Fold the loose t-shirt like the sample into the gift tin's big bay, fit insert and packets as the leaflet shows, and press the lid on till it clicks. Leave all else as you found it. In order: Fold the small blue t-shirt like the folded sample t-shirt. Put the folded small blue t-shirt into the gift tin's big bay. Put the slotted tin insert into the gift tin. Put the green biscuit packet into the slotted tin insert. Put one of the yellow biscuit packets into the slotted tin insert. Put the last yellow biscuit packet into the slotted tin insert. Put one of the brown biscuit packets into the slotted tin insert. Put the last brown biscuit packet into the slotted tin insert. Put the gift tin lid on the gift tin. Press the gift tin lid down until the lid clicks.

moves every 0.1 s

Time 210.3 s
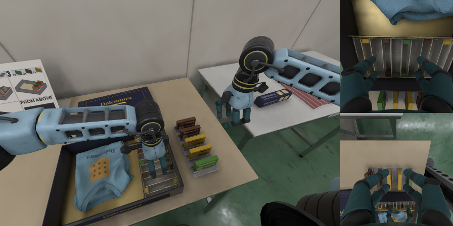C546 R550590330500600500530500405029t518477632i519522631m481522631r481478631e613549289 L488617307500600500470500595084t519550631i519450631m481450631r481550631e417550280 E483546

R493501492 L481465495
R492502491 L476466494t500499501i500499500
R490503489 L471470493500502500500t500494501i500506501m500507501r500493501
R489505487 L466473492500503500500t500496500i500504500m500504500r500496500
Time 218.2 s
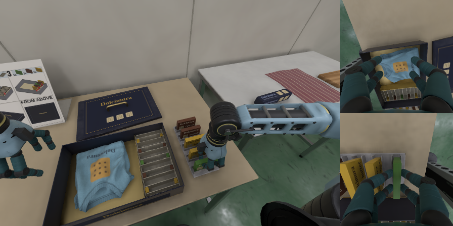C546 R535621309500600500529500404010t518488631i519515631m481514631r481487631e609556295 L412590294500600501487499599059t518538631i519462631m481462631r481538631e375546228 E483546

R500483499
R500480500
R500476499e500490501
R499472500
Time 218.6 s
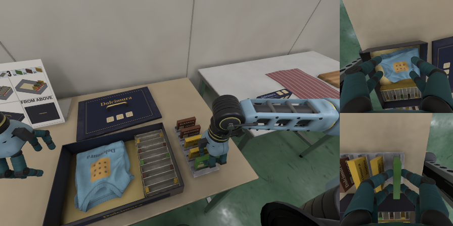C546 R535614309500600500529500404010t518488631i519515631m481514631r481487631e610554294 L412590294500600501487500599059t518538631i519462631m481462631r481538631e375546228 E483546

R496468499
R493466499
R489470499
R486476499
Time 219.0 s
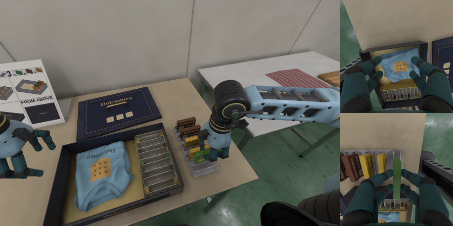C546 R533604309500600500529500404010t518488631i519515631m481514631r481487631e608551296 L412590294500600501487499599059t518538631i519462631m481462631r481538631e375546228 E483546

R479484500
R473489502
R466492504
R461494506
